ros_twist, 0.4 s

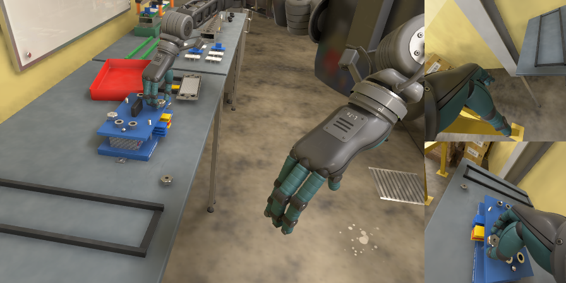R 446 -365 91, -1 1 -100, 91 42 0, 34, tips 15 22 124, 24 71 125, 7 71 125, -10 41 65. L 496 235 229, 0 0 -100, -100 0 0, 96, tips 15 12 123, 21 -106 124, 4 -106 125, -12 -107 122. Base. Camera 792 433 533, -46 -69 -56, -85 53 5

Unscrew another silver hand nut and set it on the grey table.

right_twist: {linear: {x: 0.001, y: 0.001, z: -0.001}, angular: {x: -0.01, y: 0.02, z: -1.49}}
right_gripper: {position: 0.033}
right_thumb: {thumb_x: 0.000, thumb_y: 0.000, thumb_z: 0.000}
right_index: {index_x: 0.000, index_y: 0.000, index_z: 0.000}
right_middle: {middle_x: 0.000, middle_y: 0.000, middle_z: 0.000}
right_ring: {ring_x: 0.000, ring_y: 0.000, ring_z: 0.000}
left_twist: {linear: {x: 0.000, y: 0.000, z: 0.000}, angular: {x: 0.00, y: 0.00, z: 0.00}}
left_gripper: {position: 0.096}
left_thumb: {thumb_x: 0.000, thumb_y: 0.000, thumb_z: 0.000}
left_index: {index_x: 0.000, index_y: 0.000, index_z: 0.000}
left_middle: {middle_x: 0.000, middle_y: 0.000, middle_z: 0.000}
left_ring: {ring_x: 0.000, ring_y: 0.000, ring_z: 0.000}
cmd_vel: {linear: {x: 0.000, y: 0.000}, angular: {z: 0.000}}
